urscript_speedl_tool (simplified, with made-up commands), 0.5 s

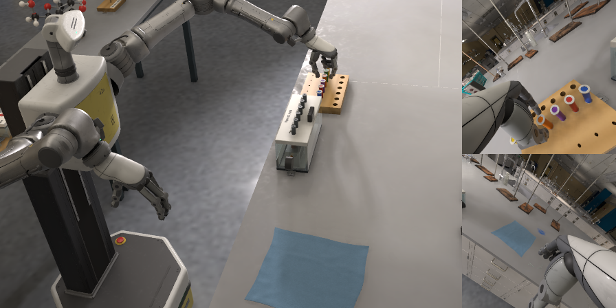R -289 880 974, 0 100 0, 96 0 -29, 104, tips 9 -10 133, 25 112 135, 7 113 135, -11 113 131. L 235 1106 1850, -1 100 0, -96 0 28, 17, tips 15 -27 134, 16 -75 135, 7 -46 80, -11 -43 71. Base. Camera 1184, -6 61 79, 100 9 0

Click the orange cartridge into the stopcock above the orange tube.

right: speedl(in_tool([0.000, 0.000, 0.000, 0.00, 0.00, 0.00]), a=5)
right: rq_move(0)
right: set_thumb([0.000, 0.000, 0.000])
right: set_index([0.000, 0.000, 0.000])
right: set_middle([0.000, 0.000, 0.000])
right: set_ring([0.000, 0.000, 0.000])
left: speedl(in_tool([0.000, -0.002, 0.023, 0.00, 0.00, 0.00]), a=5)
left: rq_move(213)
left: set_thumb([0.000, 0.000, 0.000])
left: set_index([0.000, 0.000, 0.000])
left: set_middle([0.000, 0.000, 0.000])
left: set_ring([0.000, 0.000, 0.000])
set_base([0.000, 0.000, 0.000])
